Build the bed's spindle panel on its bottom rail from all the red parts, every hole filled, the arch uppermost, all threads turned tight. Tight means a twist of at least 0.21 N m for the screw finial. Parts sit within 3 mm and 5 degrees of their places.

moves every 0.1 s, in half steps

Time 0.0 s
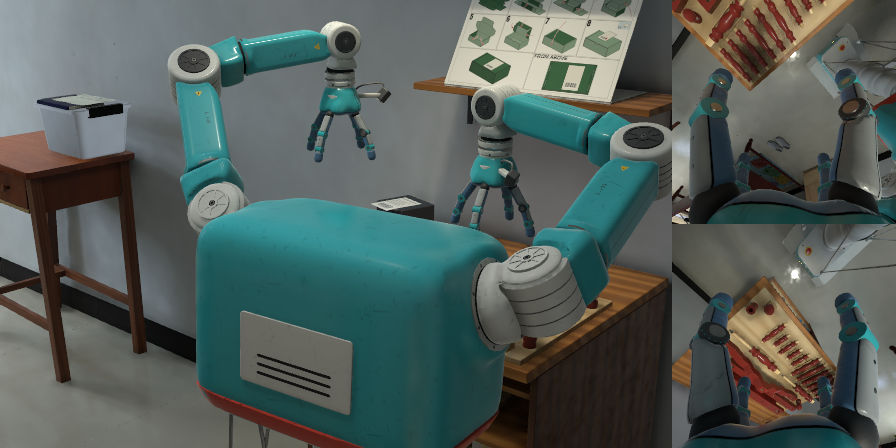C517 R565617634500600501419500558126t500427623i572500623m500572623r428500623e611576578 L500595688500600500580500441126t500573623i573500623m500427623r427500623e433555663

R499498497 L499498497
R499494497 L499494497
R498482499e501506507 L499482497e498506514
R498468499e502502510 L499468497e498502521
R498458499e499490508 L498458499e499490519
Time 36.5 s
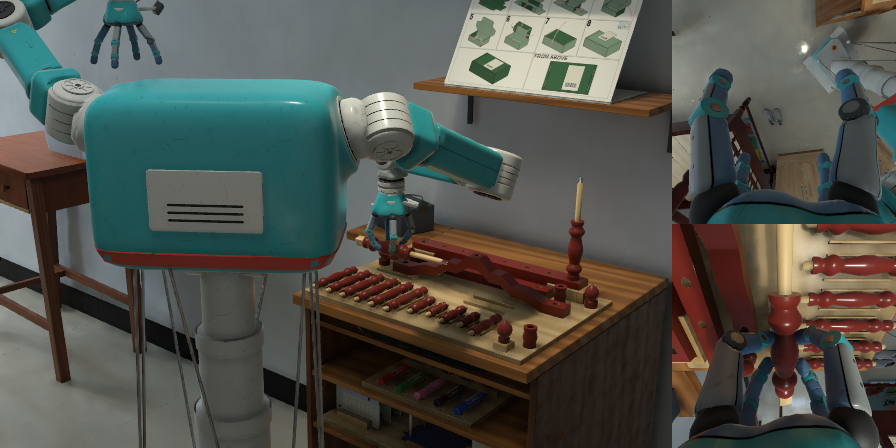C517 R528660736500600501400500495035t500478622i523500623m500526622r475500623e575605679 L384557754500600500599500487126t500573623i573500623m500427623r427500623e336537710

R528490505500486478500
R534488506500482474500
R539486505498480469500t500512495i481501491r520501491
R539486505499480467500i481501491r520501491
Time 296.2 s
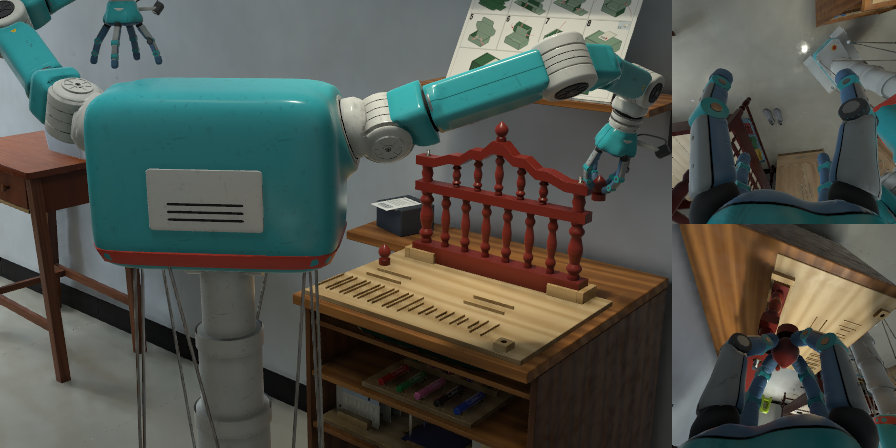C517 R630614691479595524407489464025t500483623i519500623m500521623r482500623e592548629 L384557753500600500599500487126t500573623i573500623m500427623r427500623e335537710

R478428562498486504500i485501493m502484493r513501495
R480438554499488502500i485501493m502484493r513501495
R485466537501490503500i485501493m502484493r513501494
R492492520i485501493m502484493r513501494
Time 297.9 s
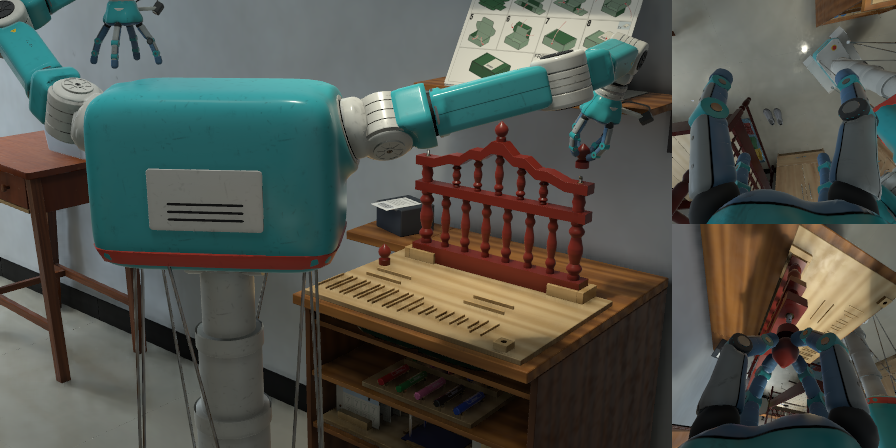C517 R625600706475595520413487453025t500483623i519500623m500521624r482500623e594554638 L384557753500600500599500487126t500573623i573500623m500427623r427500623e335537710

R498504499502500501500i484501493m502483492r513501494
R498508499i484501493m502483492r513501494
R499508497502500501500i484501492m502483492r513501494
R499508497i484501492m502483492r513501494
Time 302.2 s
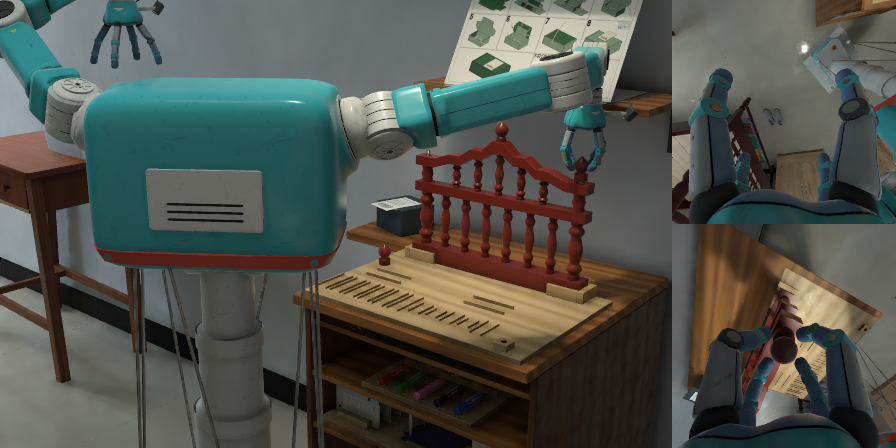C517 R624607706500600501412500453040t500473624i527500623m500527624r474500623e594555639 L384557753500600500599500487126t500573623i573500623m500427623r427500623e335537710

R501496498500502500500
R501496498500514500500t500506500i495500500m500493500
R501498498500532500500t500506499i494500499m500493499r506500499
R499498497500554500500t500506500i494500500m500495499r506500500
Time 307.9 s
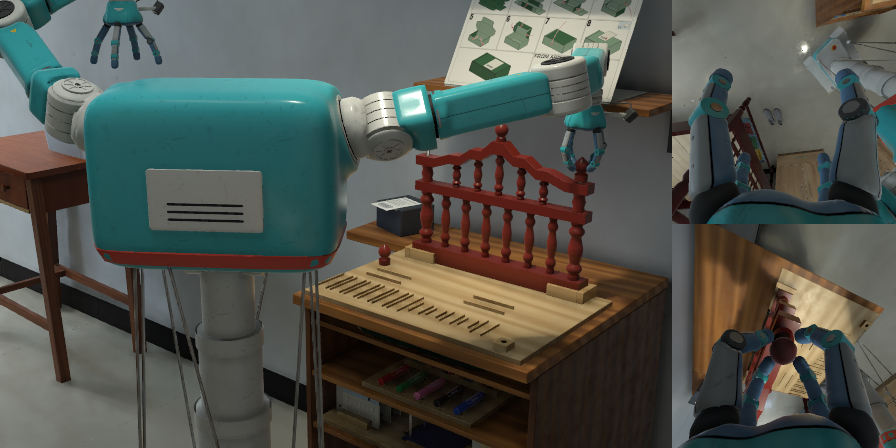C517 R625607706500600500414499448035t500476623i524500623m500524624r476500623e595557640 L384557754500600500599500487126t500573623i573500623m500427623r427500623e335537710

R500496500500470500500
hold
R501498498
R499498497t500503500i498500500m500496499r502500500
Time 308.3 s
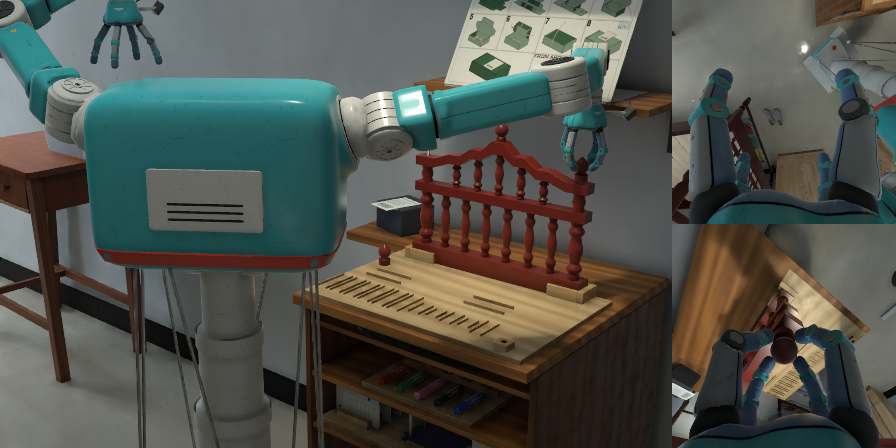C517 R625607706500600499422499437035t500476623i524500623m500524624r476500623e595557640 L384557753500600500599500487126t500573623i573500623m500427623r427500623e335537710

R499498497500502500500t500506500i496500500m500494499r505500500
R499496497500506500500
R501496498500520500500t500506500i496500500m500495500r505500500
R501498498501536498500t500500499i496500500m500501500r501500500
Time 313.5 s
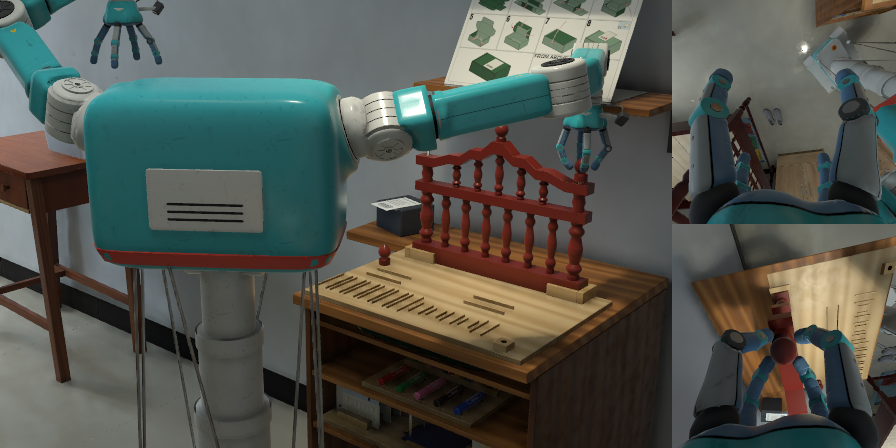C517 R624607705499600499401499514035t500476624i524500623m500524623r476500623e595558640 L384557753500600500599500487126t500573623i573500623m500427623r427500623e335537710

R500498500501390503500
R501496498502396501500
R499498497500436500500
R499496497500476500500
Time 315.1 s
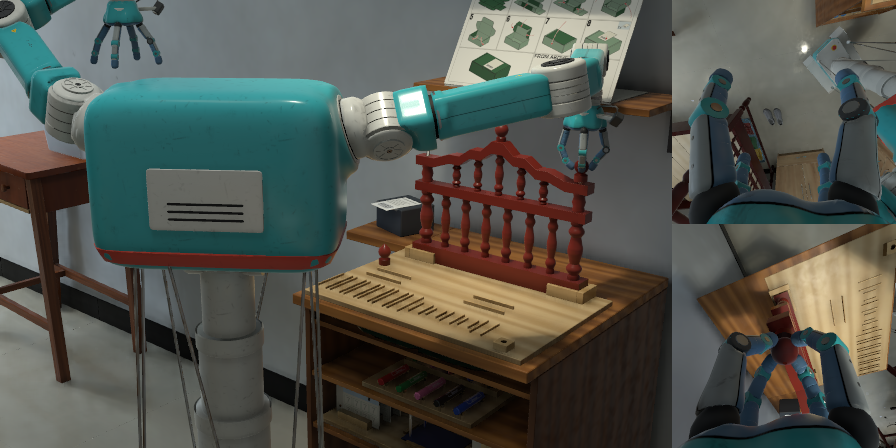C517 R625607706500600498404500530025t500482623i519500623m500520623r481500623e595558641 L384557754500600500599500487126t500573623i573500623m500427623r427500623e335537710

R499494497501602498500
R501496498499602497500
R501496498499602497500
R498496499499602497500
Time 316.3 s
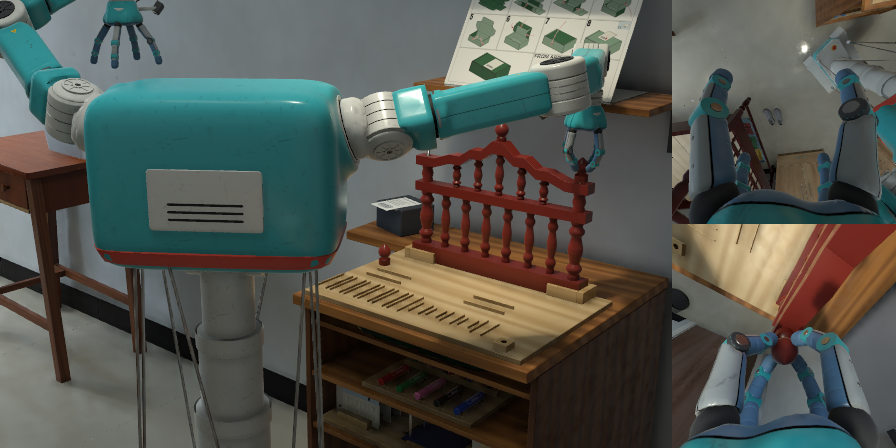C517 R625608706499600498589502545025t500481623i520500623m500520623r481500623e595557641 L384557754500600500599500487126t500573623i573500623m500427623r427500623e335537710

R499496497499602497500
R499496497500600496500
R499496497500602496500
R501496498501596498500
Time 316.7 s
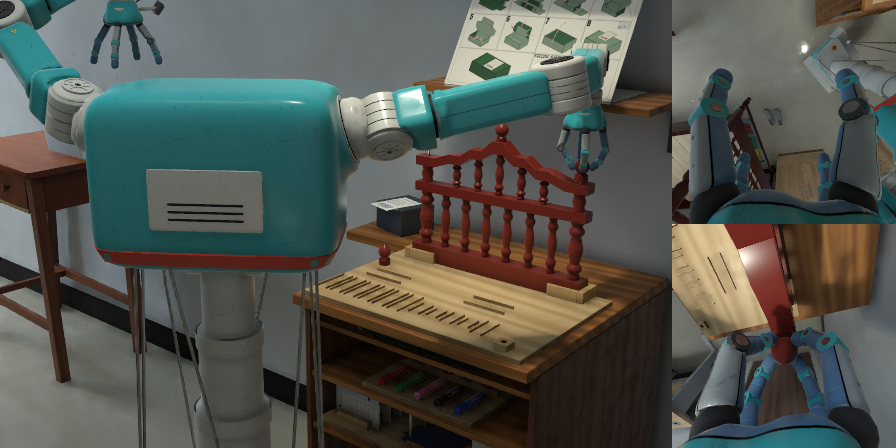C517 R625608706500600499598500481025t500481623i520500623m500520623r481500623e594557641 L384557754500600500599500487126t500573623i573500623m500427623r427500623e335537710

R501496498500560500500
R499496497500522500500
hold
hold
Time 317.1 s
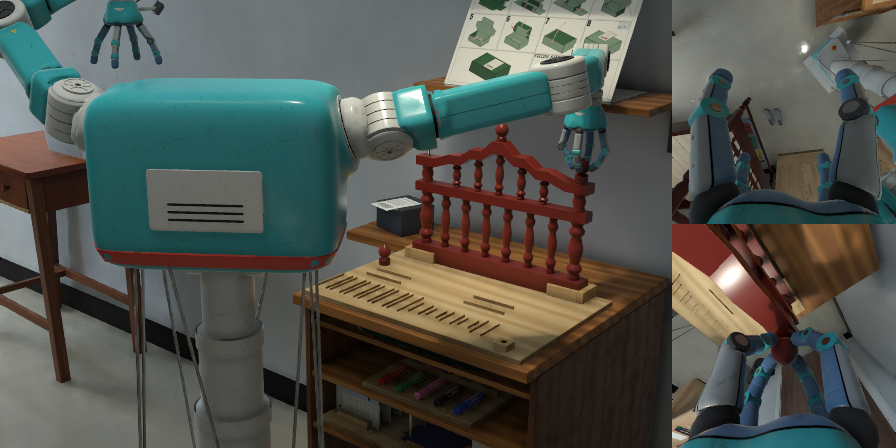C517 R624608706499600499585500447025t500481623i520500623m500520623r481500623e594557640 L384557754500600500599500487126t500573623i573500623m500427623r427500623e335537710

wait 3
R499494497
hold
hold
R500494500500496500500t500508497i489500496m500489496r511500495
R500494500500490500500t500503499i496500499m500496499r504500499
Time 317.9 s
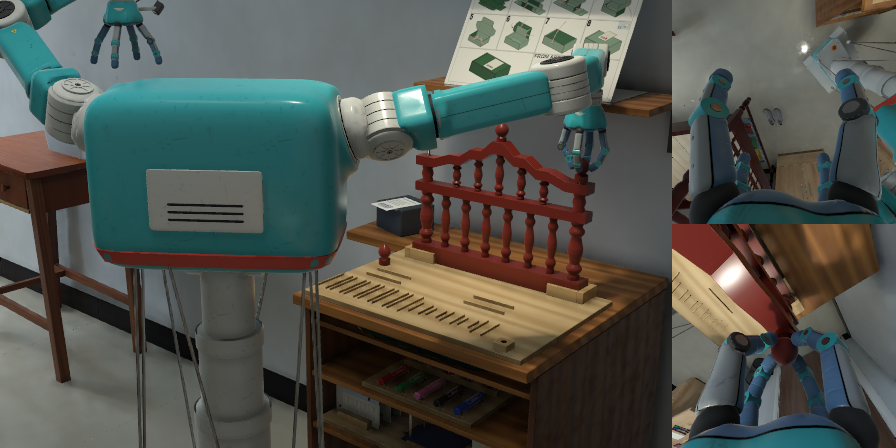C517 R625607706499600499586500449026t500481623i520500623m500520623r481500623e594557640 L384557754500600500599500487126t500573623i573500623m500427623r427500623e335537710

R499494497500470500500t500499500i501500500m500501500r499500500
R499496497500446500500t500498500i502500500m500502500r498500500
R499496497499420502500t500497499i503500499m500503499r497500499
R499498497501402503500t500497499i503500499m500503499r497500499e500496500
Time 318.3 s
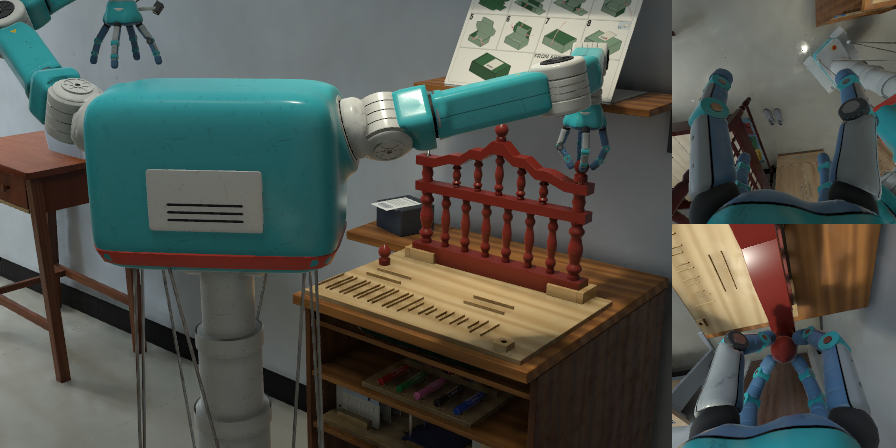C517 R624607706499600499600500493031t500478623i522500623m500523623r478500623e595557640 L384557753500600500599500487126t500573623i573500623m500427623r427500623e335537710

R501498498501392503500i502500500m500502500
R500498500501390503500t500498500r498500500
R498500499501390503500
R501498498501390503500
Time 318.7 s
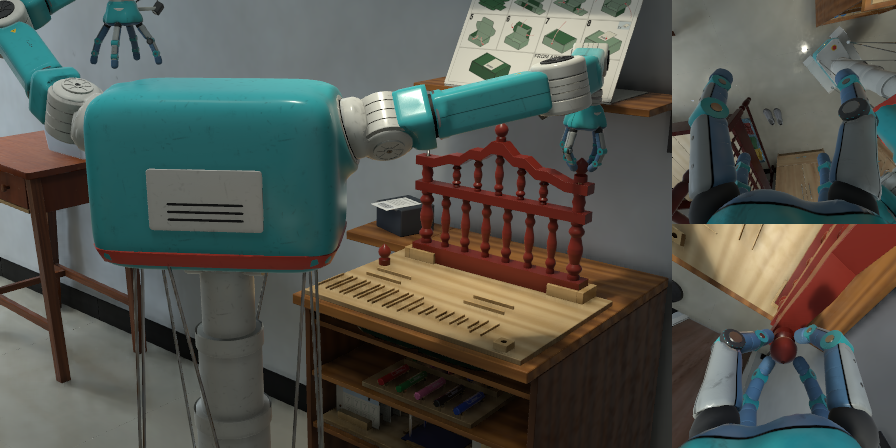C517 R624607706499600499580501560035t500476623i524500623m500524623r476500623e594557640 L384557753500600500599500487126t500573623i573500623m500427623r427500623e335537710

R501496498501388503500
R498498499501390503500
R499498497502390501500
R501498498500390500500
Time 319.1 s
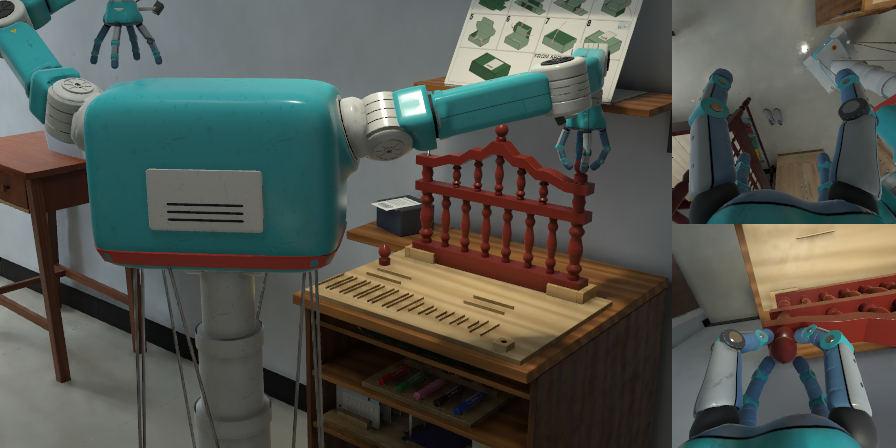C517 R624607706499600499500501600035t500476623i524500623m500524623r476500623e595557640 L384557754500600500599500487126t500573623i573500623m500427623r427500623e335537710

R501496498499390502500
R500498500501390503500e499496502
R501498498501390503500
R499496497501390503500
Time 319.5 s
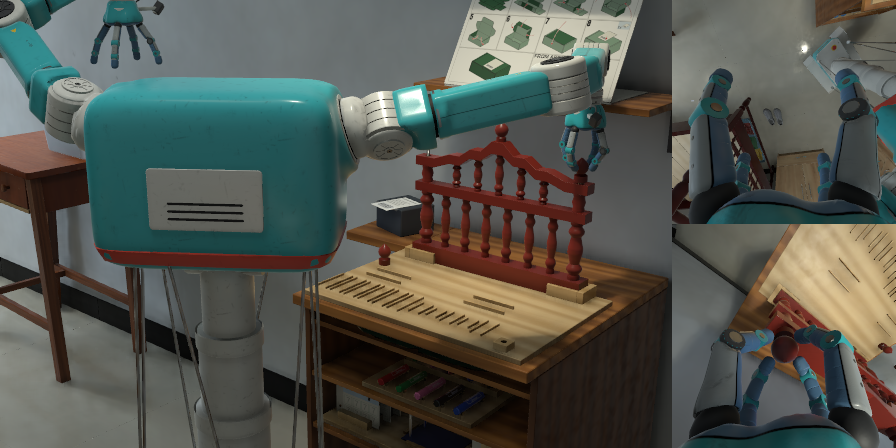C517 R625607706499600499427500568035t500476623i524500623m500524623r476500623e595557640 L384557754500600500599500487126t500573623i573500623m500427623r427500623e335536710

R499498497501390503500
R501498498501390503500
R500498500501390503500
R498496499502390501500
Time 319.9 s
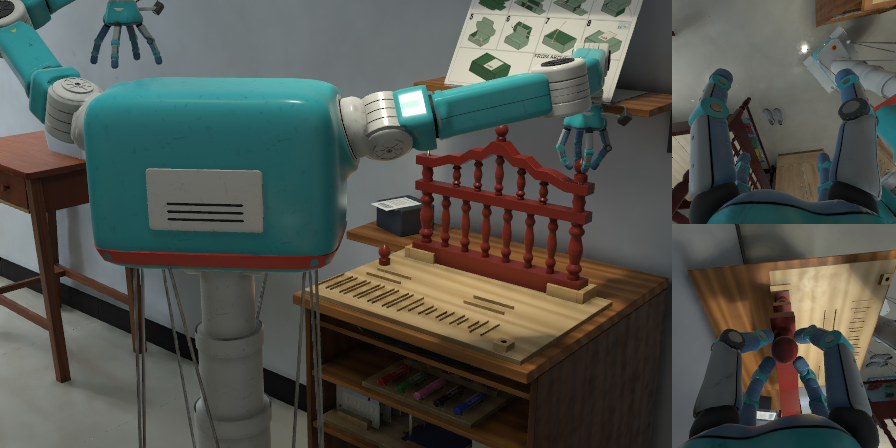C517 R624607706498600499400498493035t500476623i524500623m500524623r476500623e595558641 L384557754500600500599500487126t500573623i573500623m500427623r427500623e335536710

R499496497502390501500
R501496498501398503500
R501498498501434503500
R500498500500476500500
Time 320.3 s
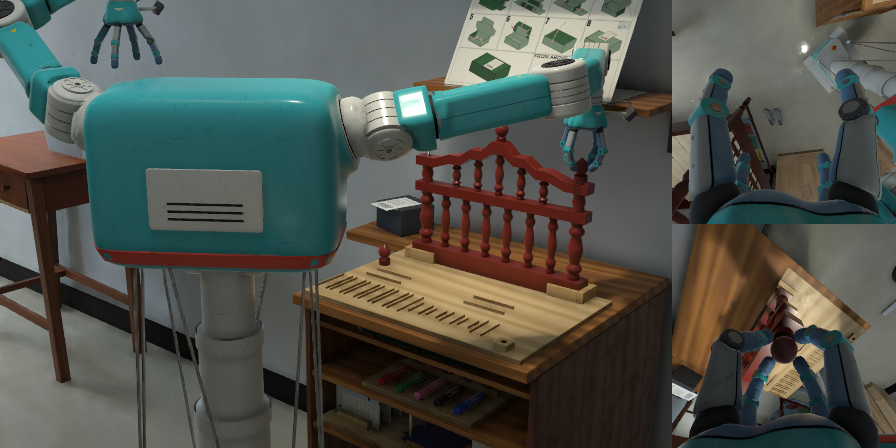C517 R625607706498600499421498438035t500476623i524500623m500524623r476500623e595558641 L384557754500600500599500487126t500573623i573500623m500427623r427500623e335536710

hold
hold
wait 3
R498500499
hold
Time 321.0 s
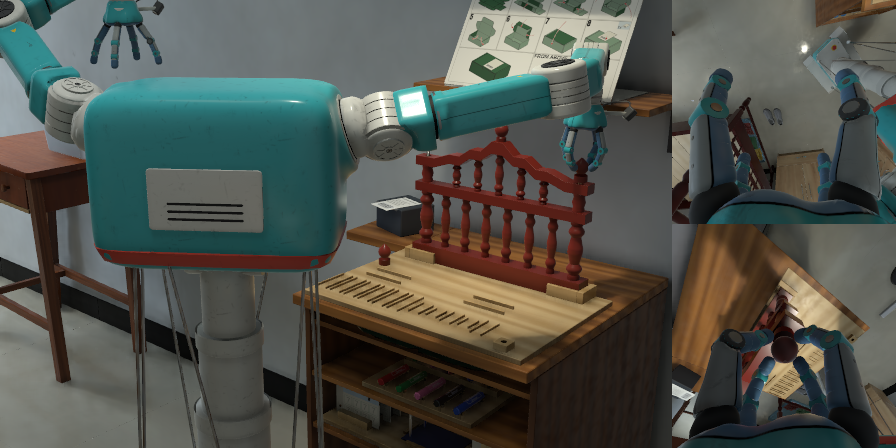C517 R624607706499600499421498438035t500476623i524500623m500524623r476500623e595558641 L384557753500600500599500487126t500573623i573500623m500427623r427500623e335536710

hold
R501498498
hold
Rt500504500i495500500m500495500r504500500
R502496496500504500500
R502496496500514500500t500504500i495500500m500494500r504500500
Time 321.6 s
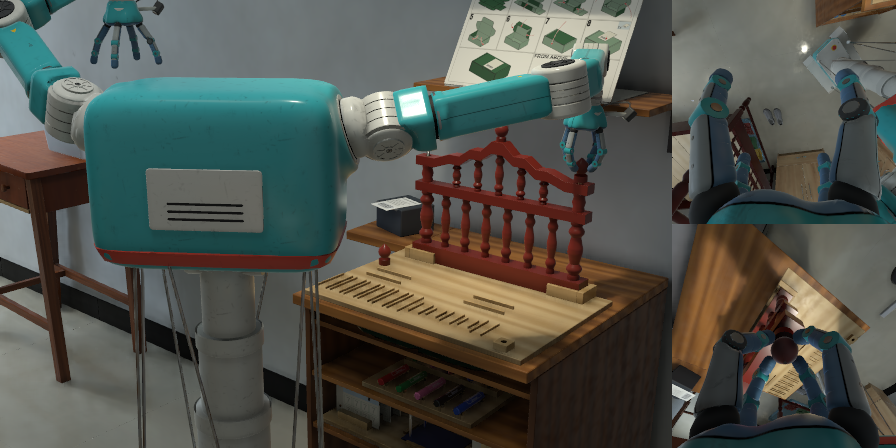C517 R625607706499600498421498439030t500479623i521500623m500522624r478500623e595558641 L384557754500600500599500487126t500573623i573500623m500427623r427500623e335536710

R501496498501530498500t500504500i494500500m500494500r505500500
R501496498501554498500t500502499i496500498m500496498r503500499
R501498498499580497500t500507497i489500495m500488494r511500495
R501498498499596497500t500512494i482500490m500481490r518500491
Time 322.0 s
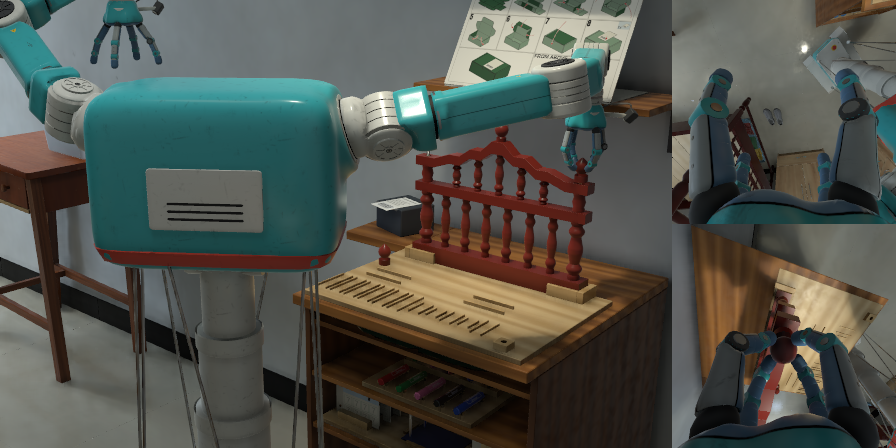C517 R625607706499600499403499474027t500480623i519500623m500520624r479500623e595558640 L384557753500600500599500487126t500573623i573500623m500427623r427500623e335536710

R498498499499600497500t500513493i480500489m500480489r520500489
R499496497499602497500i481500490r519500490e498492499
R499496497499602497500t500512494m500481490
R501496498501602498500
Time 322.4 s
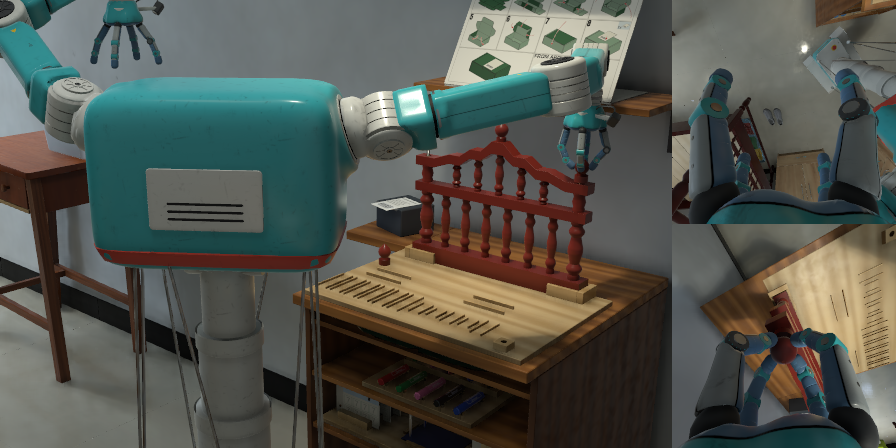C517 R625607706499600498408500539025t500481622i518500623m500519623r480500622e595557641 L384557753500600500599500487126t500573623i573500623m500427623r427500623e335536710

R501498498499602497500
R501496498499602497500
R501496498499602497500
R501498498499602497500
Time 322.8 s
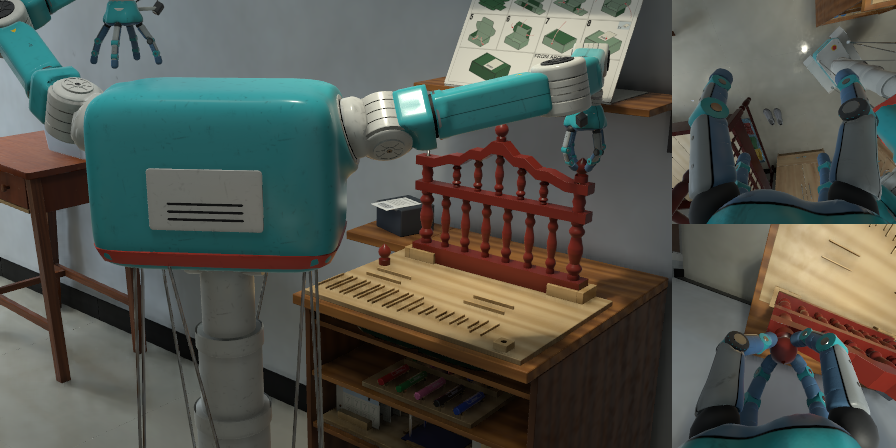C517 R625607706499600498468501595025t500481622i519500623m500519623r480500622e595557641 L384557754500600500599500487126t500573623i573500623m500427623r427500623e335536710

R499498497499602497500
R499496497499602497500
R501498498499600497500
R501498498499602497500
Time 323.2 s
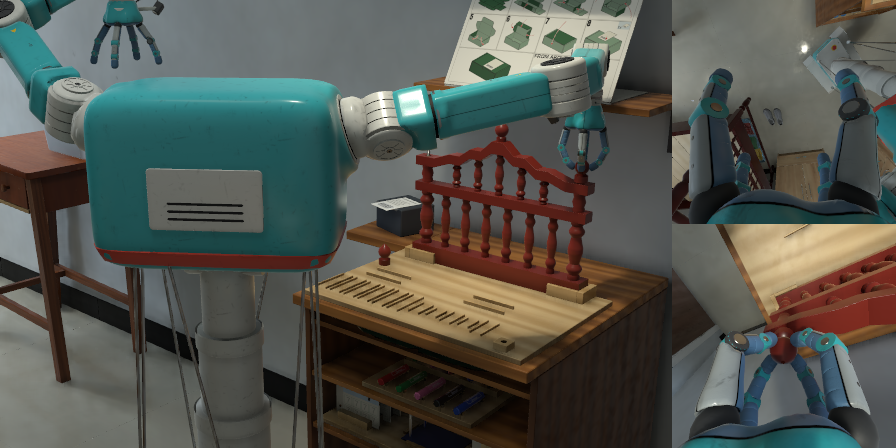C517 R625607706499600498542502591025t500481622i519500623m500519623r480500622e595558641 L384557754500600500599500487126t500573623i573500623m500427623r427500623e335536710

R501496498499602497500
R501498498499602497500
R501498498499602497500
R499498497499602497500e498492499
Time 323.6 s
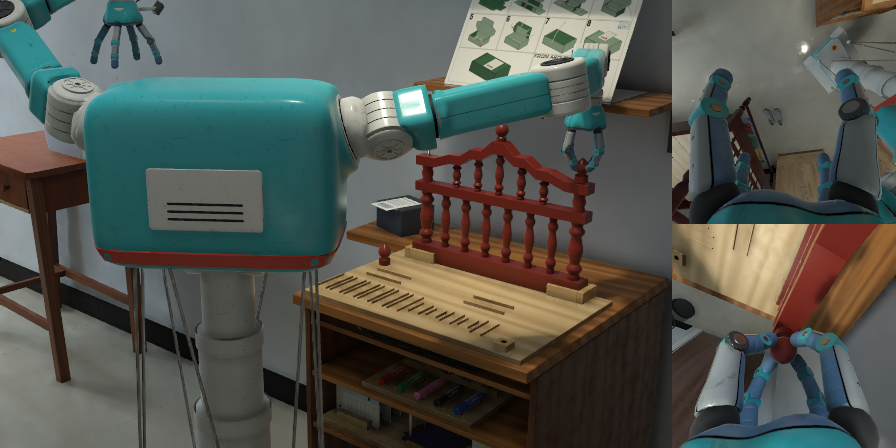C517 R625607706499600498593502537025t500481622i519500623m500519623r480500622e595558641 L384557754500600500599500487126t500573623i573500623m500427623r427500623e335536710

R499498497499602497500
R501498498499602497500
R501498498499602497500
R499498497499580497500
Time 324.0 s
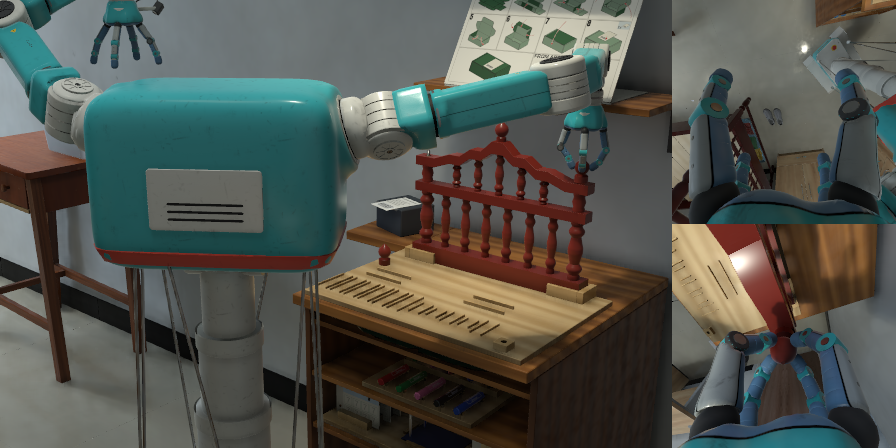C517 R625608706499600498596501471025t500481622i518500623m500519623r480500622e594557641 L384557754500600500599500487126t500573623i573500623m500427623r427500623e335537710

R499498497500538500500
R501498498500510500500
hold
hold
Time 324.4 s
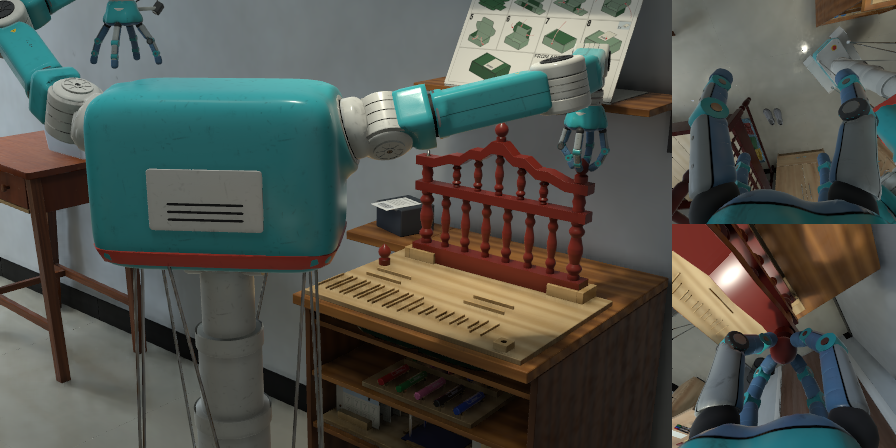C517 R625608706499600498585500447025t500481622i518500623m500519623r480500622e594557641 L384557754500600500599500487126t500573623i573500623m500427623r427500623e335537710

R499498497500496500500t500510496i485499493m500485493r515499493
R499498497500488500500t500504499i494500498m500494498r506500498
R501498498499470502500t500499500i501500500m500501500r499500500
R501498498499448502500t500498500i502500500m500502500r498500500
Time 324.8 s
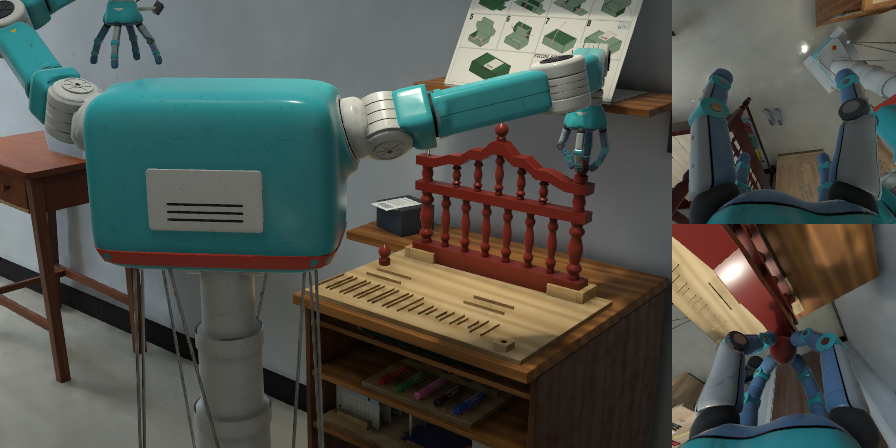C517 R625607706499600498590500457027t500480623i519500623m500520623r480500623e594557641 L384557753500600500599500487126t500573623i573500623m500427623r427500623e335537710

R500498500501420503500t500497500i502500500m500503500r497500500
R499498497501400503500
R499498497501392503500
R501496498501392503500t500501500
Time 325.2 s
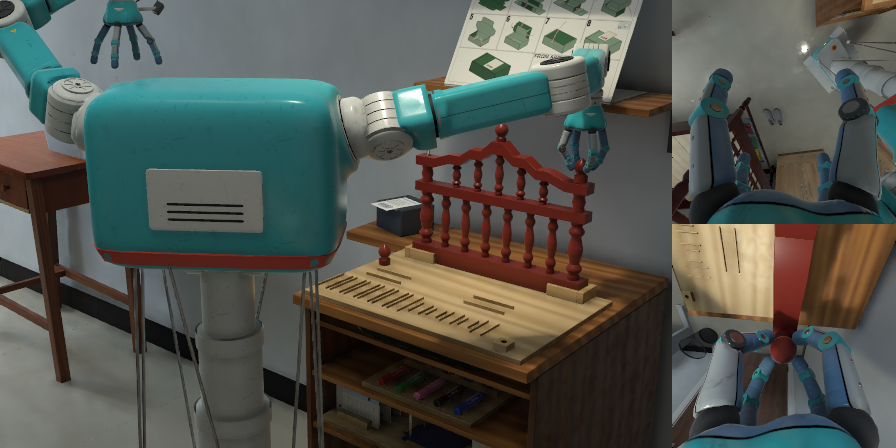C517 R625608706499600498599502513032t500477623i521500623m500522623r477500623e595557641 L384557754500600500599500487126t500573623i573500623m500427623r427500623e335537710

R501498498503390503500
R501498498503390503500r501500500
R499496497501390503500
R498498499501390503500
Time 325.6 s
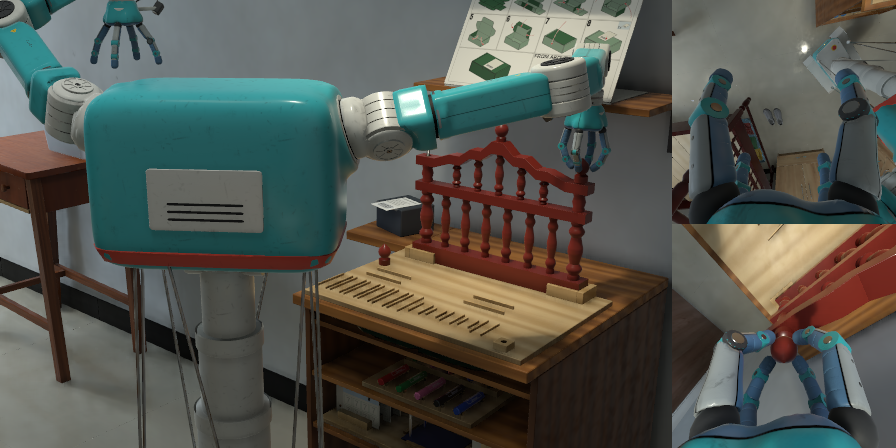C517 R625607706499600499549502587031t500478623i522500623m500523623r477500623e595558641 L384557753500600500599500487126t500573623i573500623m500427623r427500623e335537710

R500498500501390503500e498496499
R501498498501390503500t500499500i501500500m500501500
R501496498501390503500r499500500
R499498497501390503500
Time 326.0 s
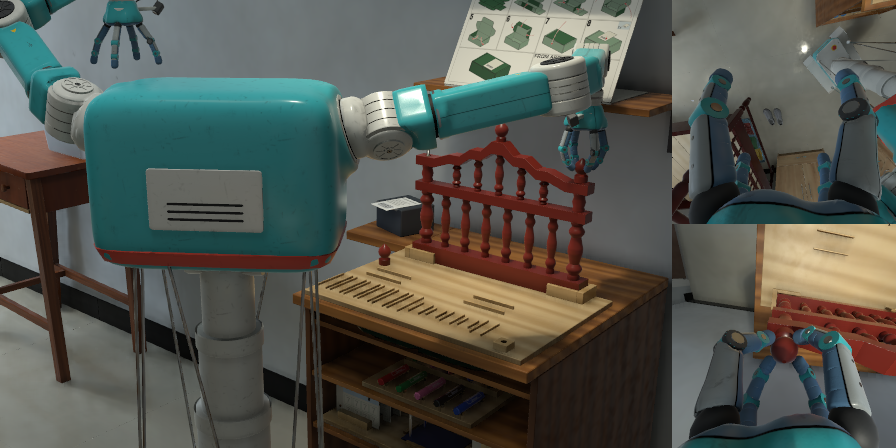C517 R625607706499600498470501595032t500478623i522500623m500523623r478500623e595557641 L384557753500600500599500487126t500573623i573500623m500427623r427500623e335536710

R500498500503390503500i501500500
R500496500503390503500t500499500i501500500
R499498497501390503500r499500500
R499498497502390501500t500499500i501500500
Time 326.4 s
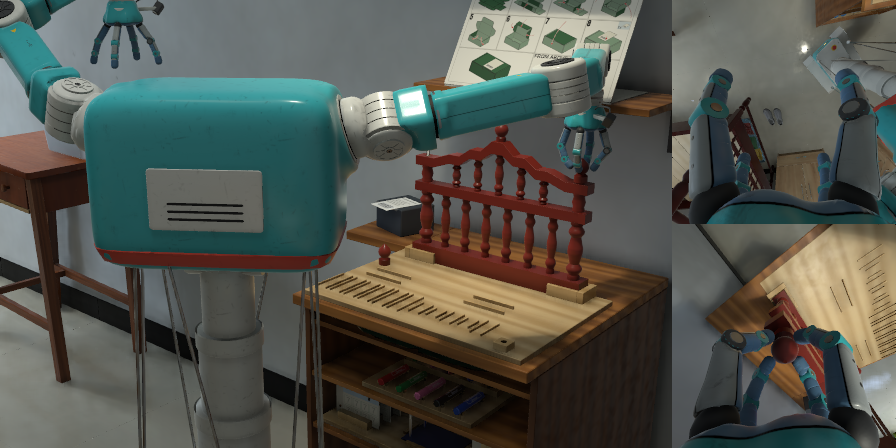C517 R625608706498600498410499543034t500477623i523500623m500524623r477500623e595558641 L384557754500600500599500487126t500573623i573500623m500427623r427500623e335536710

R501498498502390501500
R501496498501390503500
R498498499501390503500
R500498500501398503500
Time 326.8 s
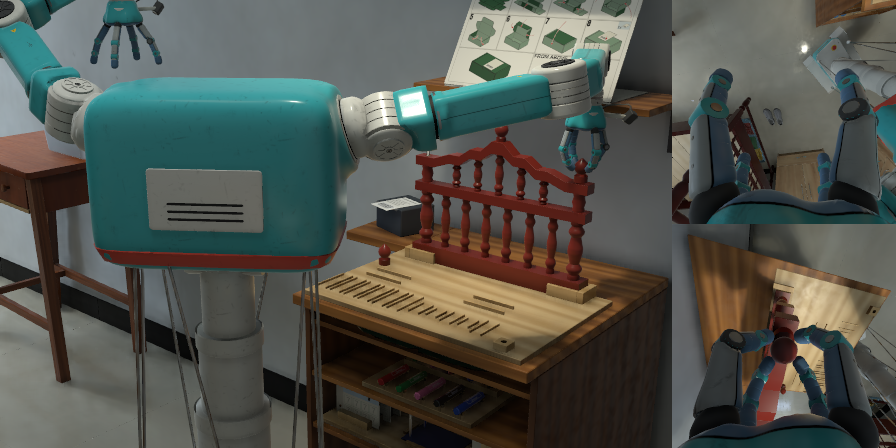C517 R625607706499600498404498473034t500476623i524500623m500524623r476500623e595558641 L384557753500600500599500487126t500573623i573500623m500427623r427500623e335536710

R501498498501436503500
R499498497502476501500
hold
R500496500
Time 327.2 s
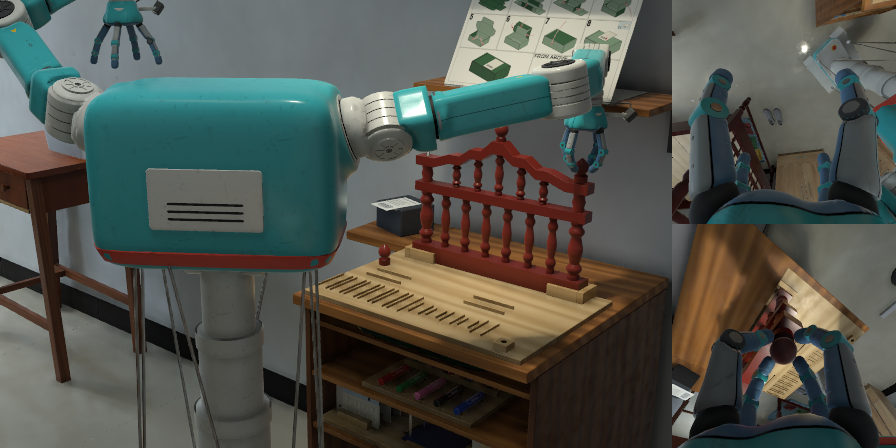C517 R625608706499600499422498438034t500476623i524500623m500524623r476500623e595558640 L384557753500600500599500487126t500573623i573500623m500427623r427500623e335536710

R500496500
Rt500504500i496500500m500495500r504500500
R498498499500502500500i495500500
R498498499500508500500t500505500i495500500m500495500r505500500
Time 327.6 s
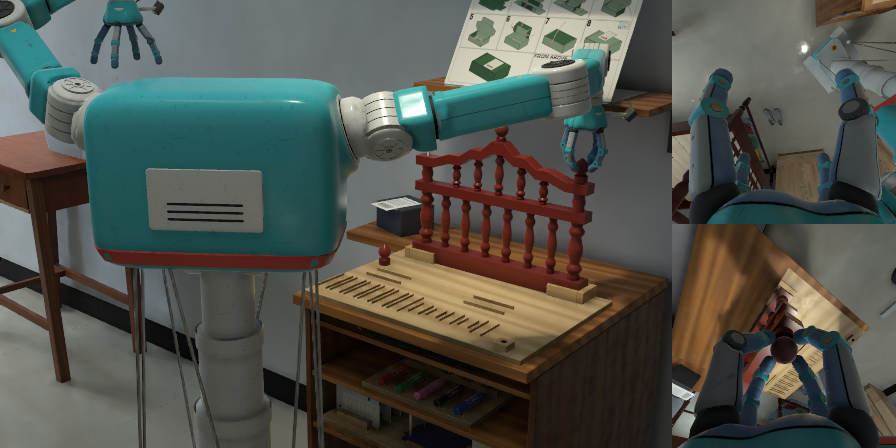C517 R625607706499600499422498438031t500478623i523500623m500522623r477500623e595559641 L384557754500600500599500487126t500573623i573500623m500427623r427500623e335536710

R500498500500522500500t500501500i495500500m500499500r505500500
R500498500500542500500t500503499i495500498m500494498r504500499e499494502
R500498500498568499500t500508496i487500494m500486493r512500494
R501498498499590497500t500513493i481500489m500479489r518500490
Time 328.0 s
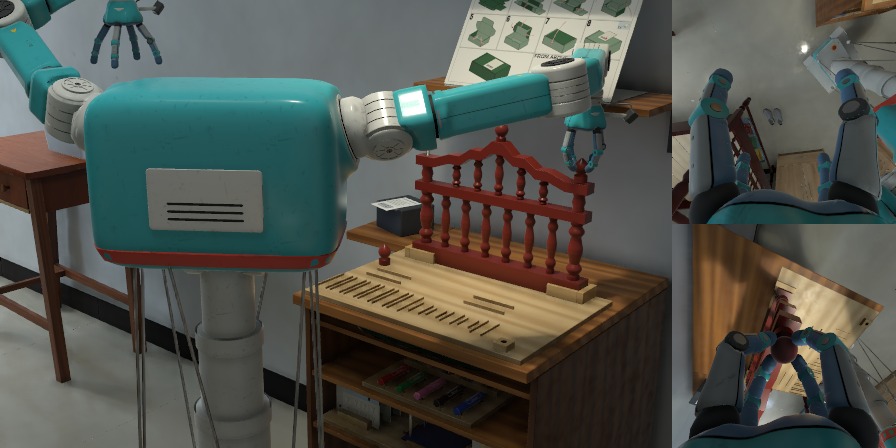C517 R624607706498600499409498458028t500480623i520500624m500521624r480500624e595558641 L384557753500600500599500487126t500573623i573500623m500427623r427500623e335536710

R501498498499600497500t500513493i480500489m500479489r519500490
R499496497499602497500m500480490r518500491
R501496498499602497500
R501498498499600497500
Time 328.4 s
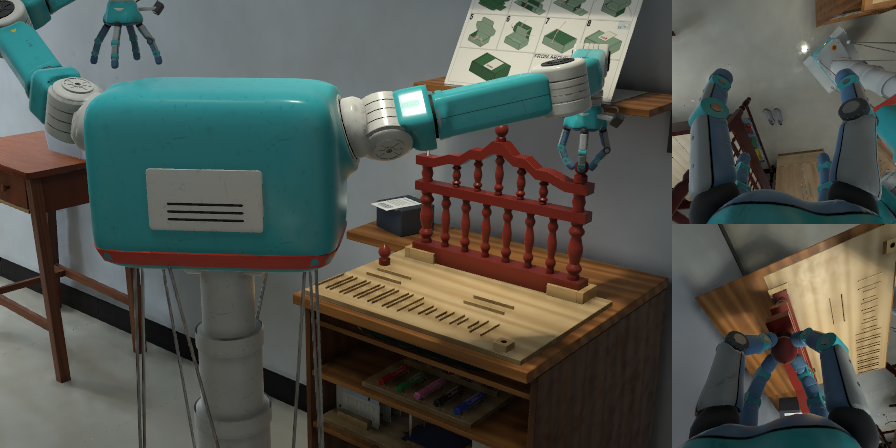C517 R625608706499600499405499530025t500481622i519500623m500519623r481500622e595558641 L384557753500600500599500487126t500573623i573500623m500427623r427500623e335536710

R501498498498602499500
R499496497498602499500
R500498500499602497500
R500498500499602497500
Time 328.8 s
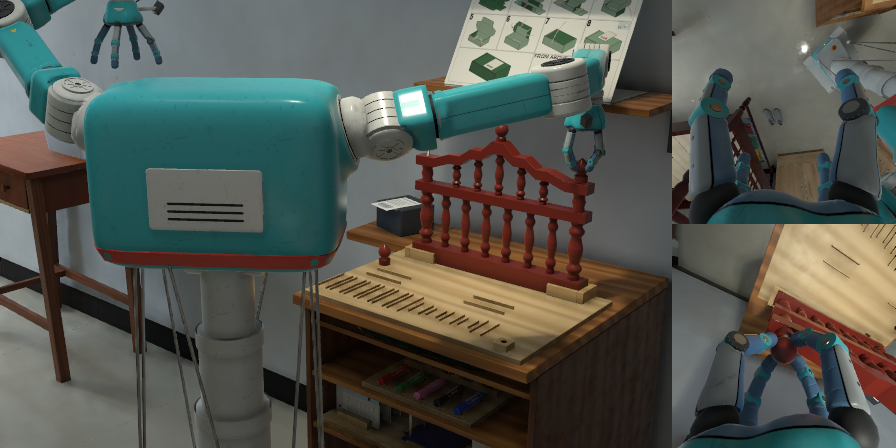C517 R625608706498600499459500591025t500481622i519500623m500519623r481500622e595558641 L384557754500600500599500487126t500573623i573500623m500427623r427500623e335536710

R499496497499602497500
R499498497499602497500
R501498498498602499500
R501498498498602499500e497492501
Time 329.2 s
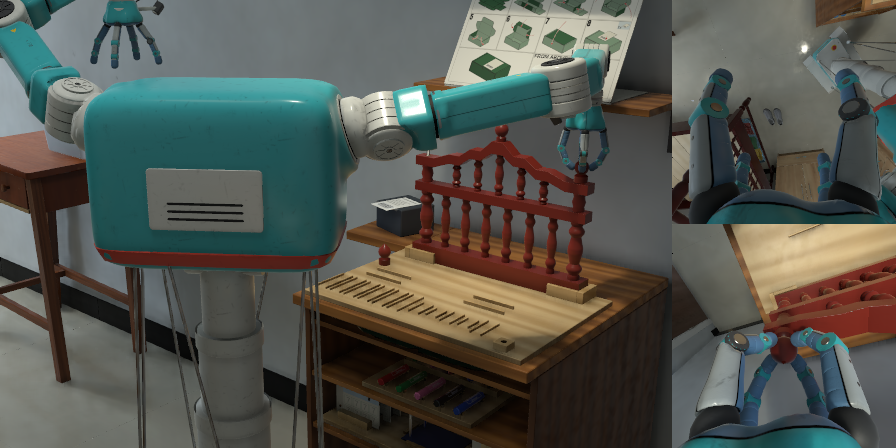C517 R625608706498600499533501594025t500481622i519500623m500519623r481500622e595558641 L384557753500600500599500487126t500573623i573500623m500427623r427500623e335536710

R501498498499602497500
R498496499499602497500
R499498497498602499500
R501498498498602499500
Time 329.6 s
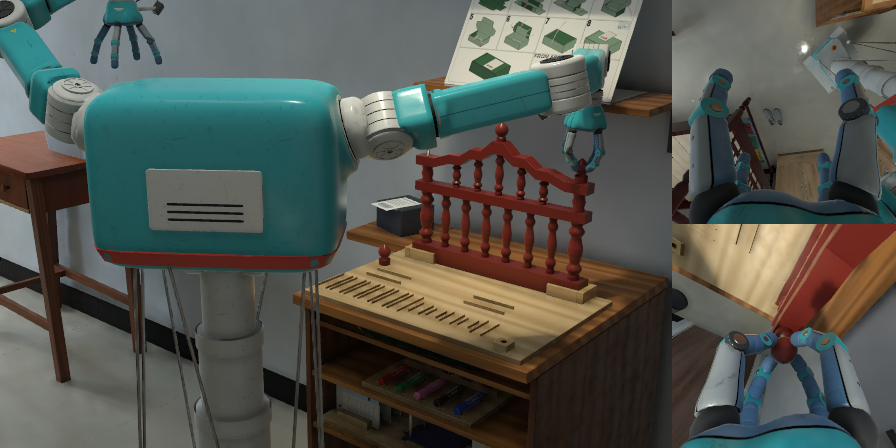C517 R625608706499600499589502545025t500481622i519500623m500519623r481500623e594557641 L384557753500600500599500487126t500573623i573500623m500427623r427500623e335537710

R500498500499602497500
R500498500499602497500
R499498497499602497500
R499498497498596499500
